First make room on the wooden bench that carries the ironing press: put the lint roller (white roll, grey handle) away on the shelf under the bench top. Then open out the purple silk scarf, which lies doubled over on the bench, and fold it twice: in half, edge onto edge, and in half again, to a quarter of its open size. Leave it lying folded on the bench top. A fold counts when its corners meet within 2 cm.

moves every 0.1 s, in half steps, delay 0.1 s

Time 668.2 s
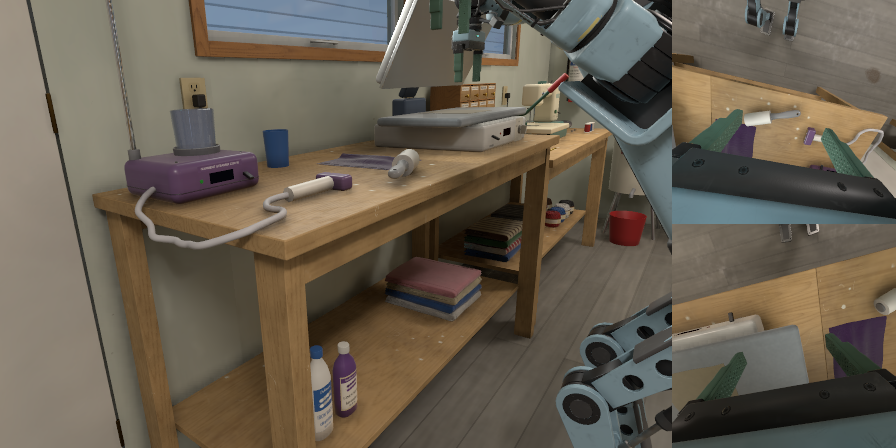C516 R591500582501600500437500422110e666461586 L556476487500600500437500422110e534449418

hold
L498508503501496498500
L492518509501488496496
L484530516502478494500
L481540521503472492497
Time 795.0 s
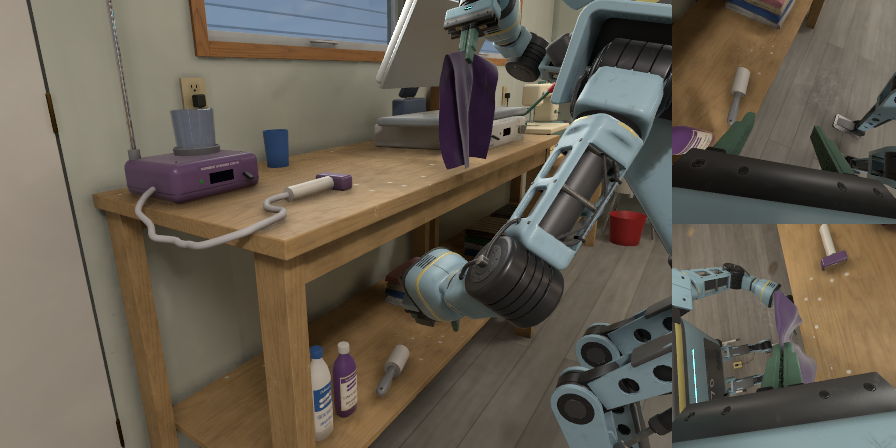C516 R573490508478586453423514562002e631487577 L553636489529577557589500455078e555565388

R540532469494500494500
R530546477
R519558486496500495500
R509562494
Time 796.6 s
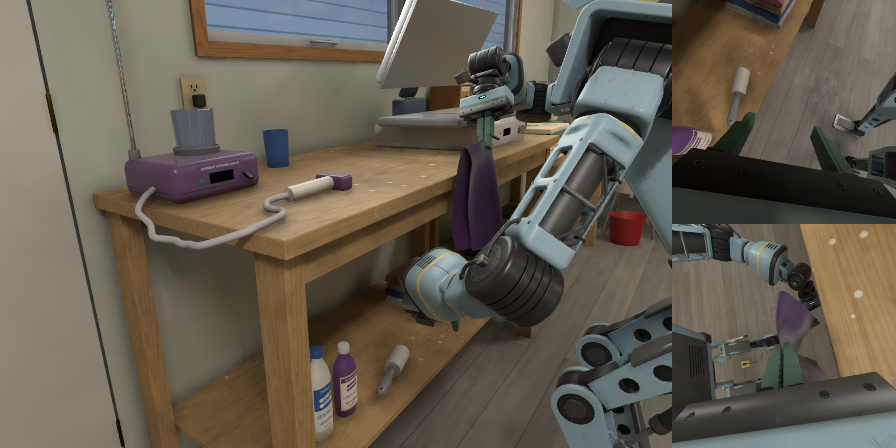C516 R580538502486583446425526561002e640517583 L553636489529577557589500455078e555565388

R500500500
hold
hold
hold
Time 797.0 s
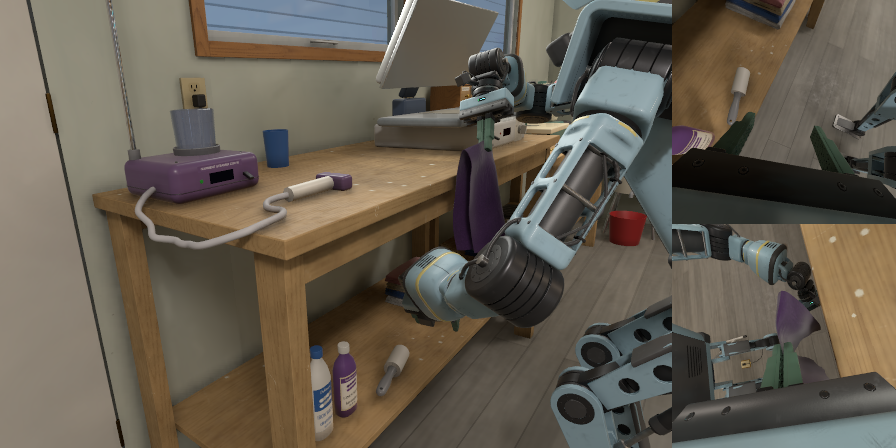C516 R580538502485583447425526561002e640517583 L553636489529577557589500455078e555565388

hold
hold
hold
hold
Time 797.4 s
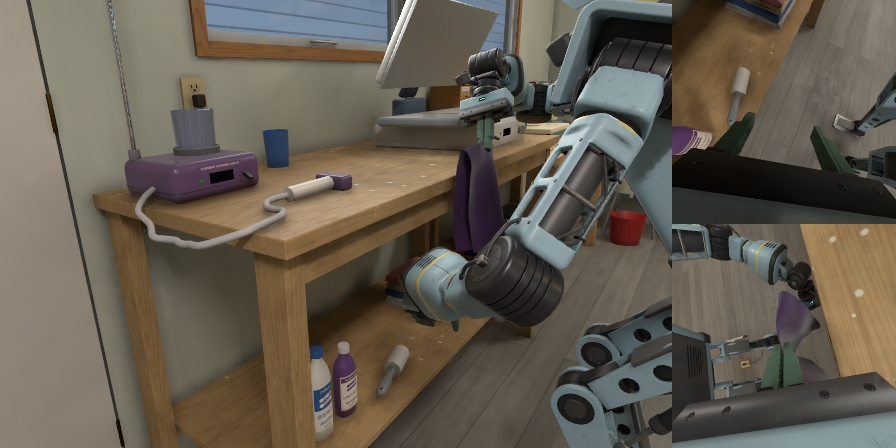C516 R580538502485583447425526561002e640517583 L553636489529577557589500455078e555565388

hold
hold
hold
hold
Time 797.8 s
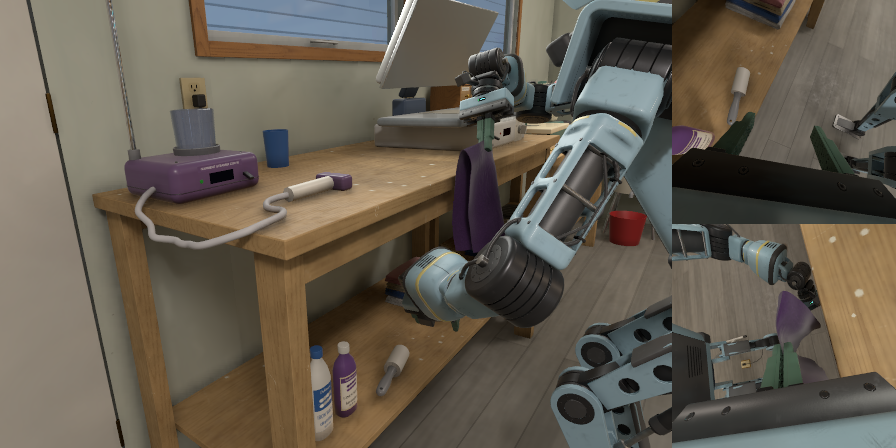C516 R580538502485583447425526561002e640517583 L553636489529577557589500455078e555565388

hold
hold
hold
hold
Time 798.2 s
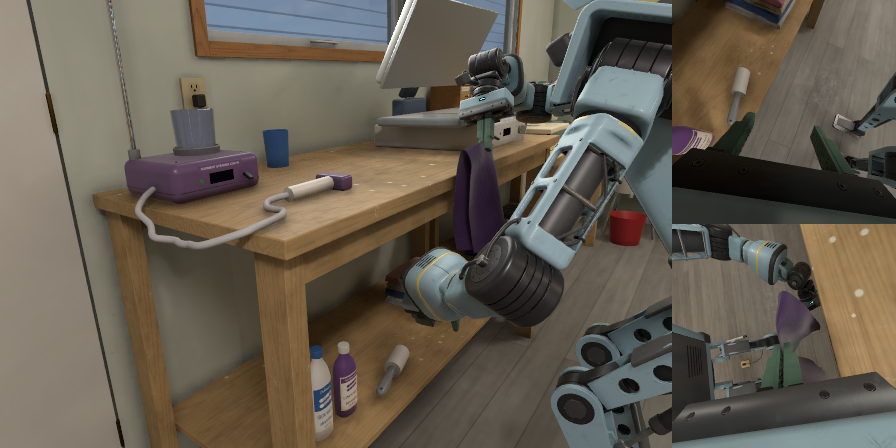C516 R580538502485583447425526561002e640517583 L553636489529577557589500455078e555565388

hold
hold
hold
hold
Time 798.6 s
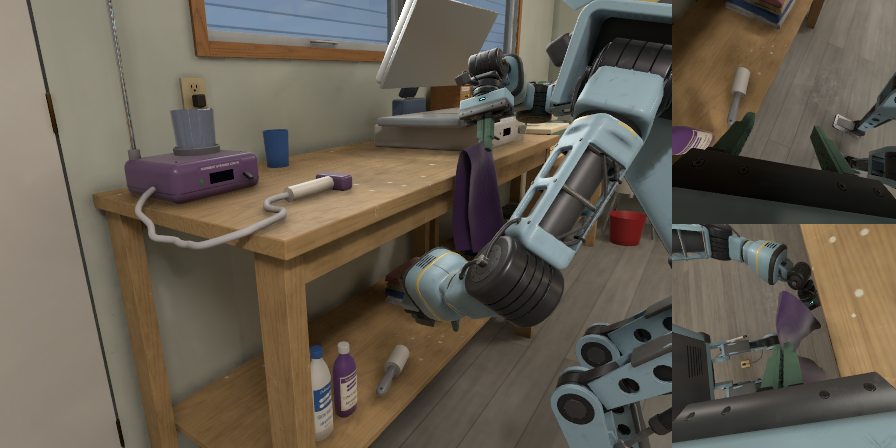C516 R580538502485583447425526561002e640517583 L553636489529577557589500455078e555565388

hold
hold
R488506511499500497500
R474514521498500496500
R468518526498500496500
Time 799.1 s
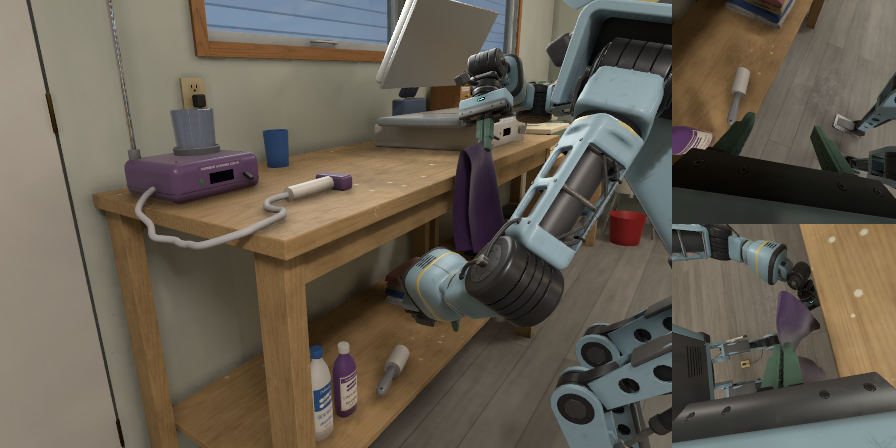C516 R579538503486583447425526561002e640517583 L553636489529577557589500455078e555565388

R468518526498500496500
R468516526
R465514527499500497500
R464510529499500497500
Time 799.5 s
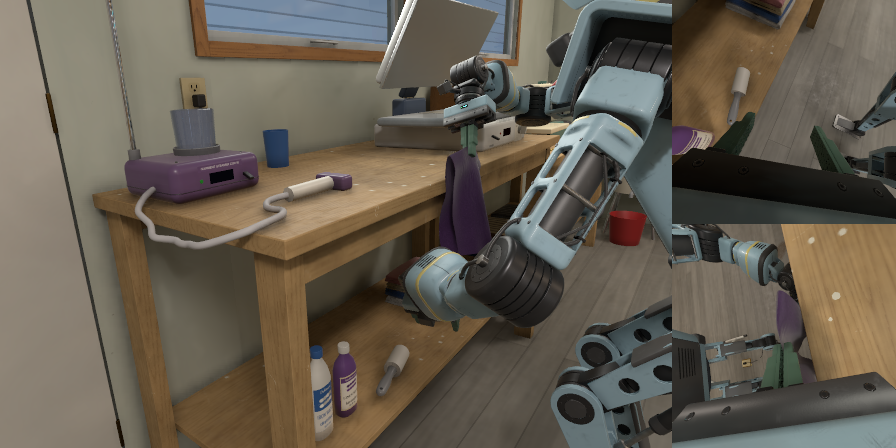C516 R571542510489583445426530560002e638519581 L553636489529577557589500455078e555565388

R463508530498500499500
R463504530
R463502530
R462500532
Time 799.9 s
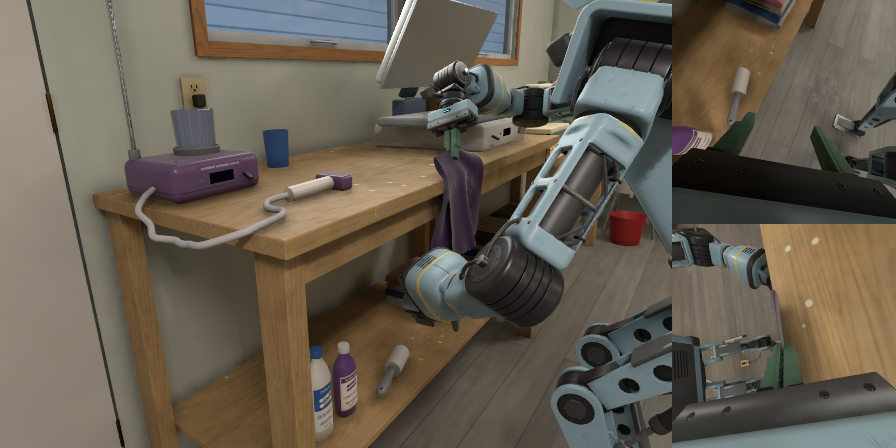C516 R563544516490582444426531559002e635519579 L553636489529577557589500455078e555565388

R460502534
R462502532
R462502532
R459500532
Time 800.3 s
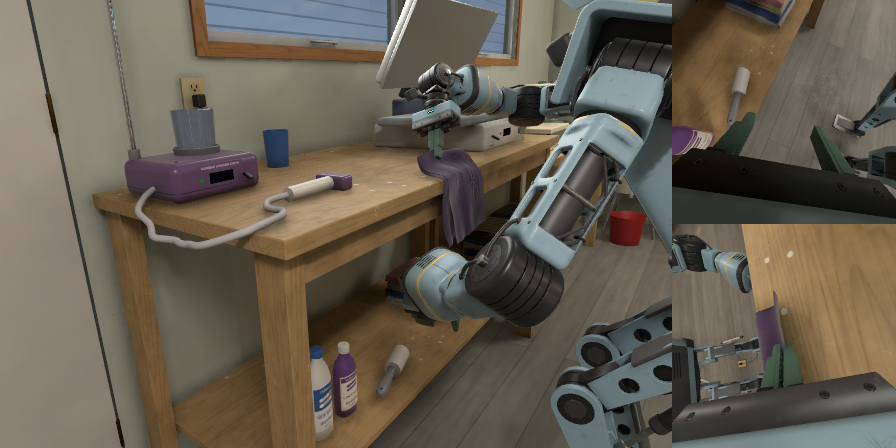C516 R556544522490582444426531559002e632518577 L553636489529577557589500455078e555565388

R459500532
R462502532
R462502532
R464500529502500501500
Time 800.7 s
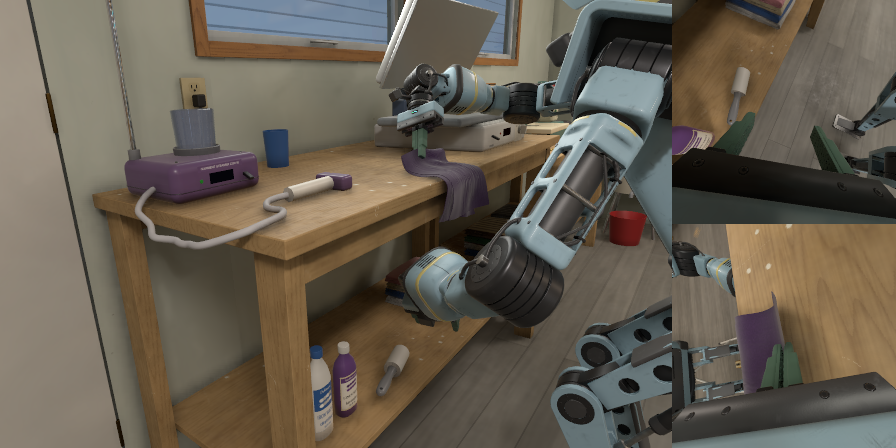C516 R546545530490582444426531559002e625515572 L553636489529577557589500455078e555565388

R467500528
R470500526
R472500524502502501500
R473500523
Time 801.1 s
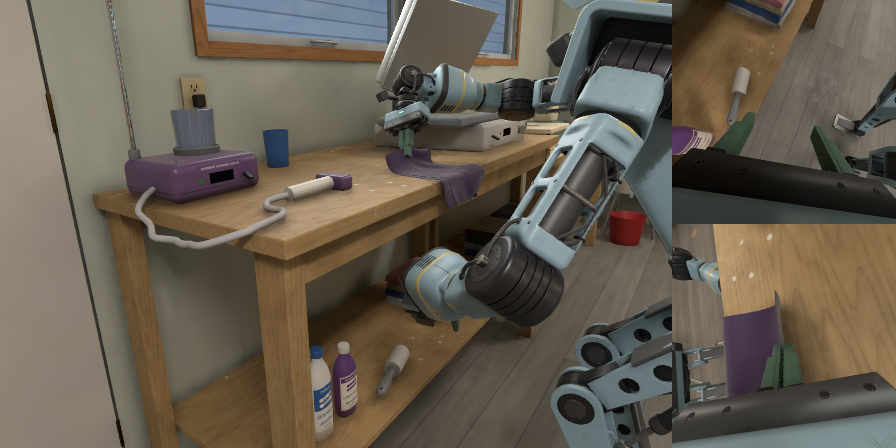C516 R539544536490582444426531560002e620512568 L553636489529577557589500455078e555565388

R474500521503500502500
R474500521504500505500
R474500521504500505500
R478500519506500506500
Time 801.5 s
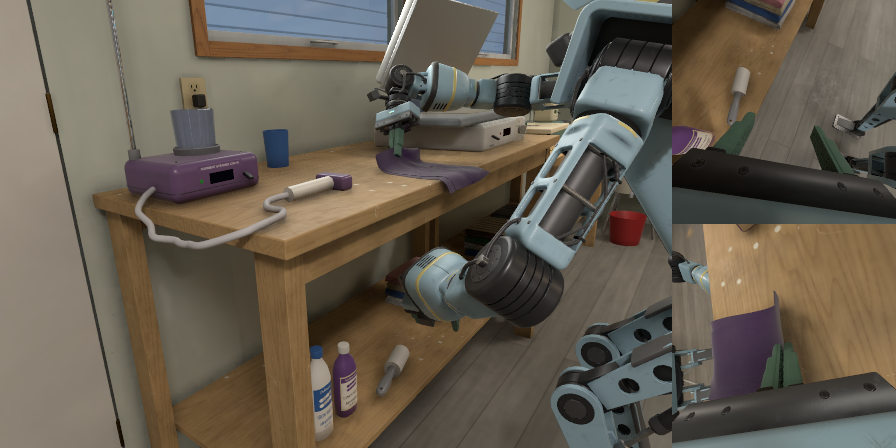C516 R534544540488583446425528560002e617510564 L553636489529577557589500455078e555565388

R479500517507500507500
R482500517507500507500
R484500513506500506500
R485500512507500507500
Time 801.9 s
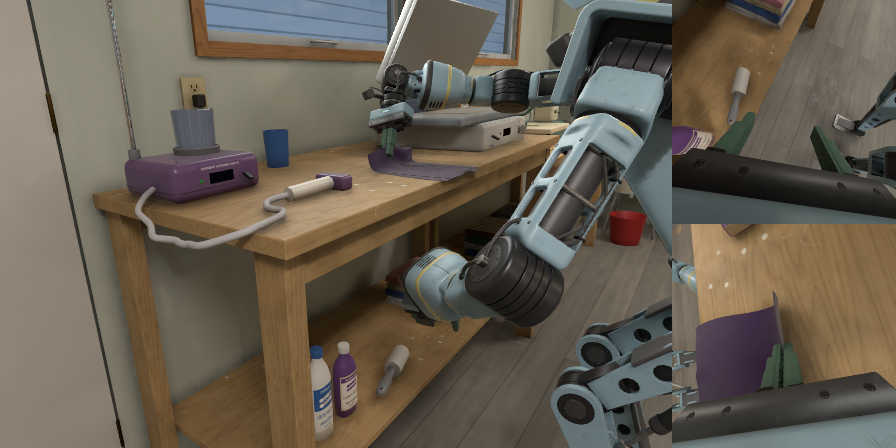C516 R529545544484585450424522561002e613507560 L553636489529577557589500455078e555565388

R484500513506500509500
R484500513506500509500
R484500513507500507500
R484500513507500507500
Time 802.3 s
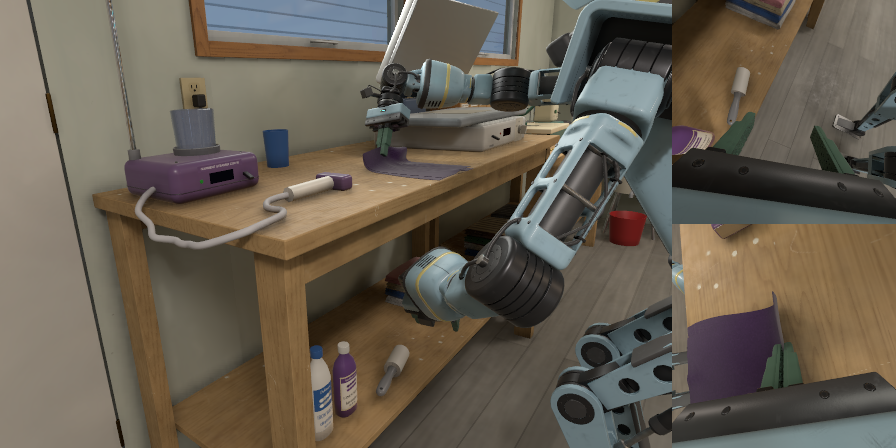C516 R526545546479586453423515562002e613506560 L553636489529577557589500455078e555565388

R484500513504500508500
R485500512504500508500
R484500513507502507500
R484500513507500507500
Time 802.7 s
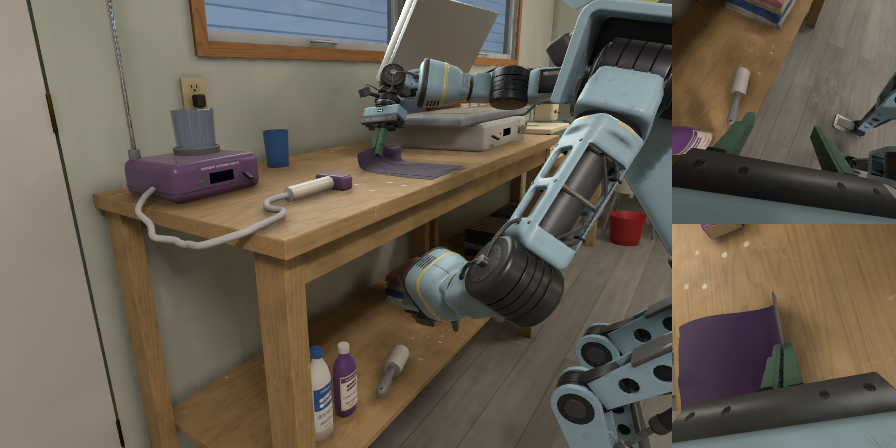C516 R523545549475586456422509562002e612505558 L553636489529577557589500455078e555565388

R485498512506500509500
R485498512506500509500
R487500513507500507500
R490500508
